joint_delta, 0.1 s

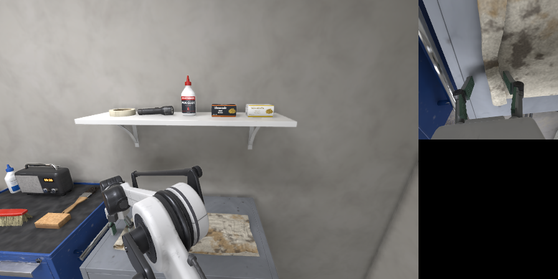R joints -47 61 113 0 90 46, 619 638 52, 0 0 -100, 2 -100 0, 70. Torso joints 330. Base. Head 3 18. Camera 73 205 691, 95 5 -31, 5 -100 0

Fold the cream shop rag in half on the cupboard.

R492521478503497509496 B500500500
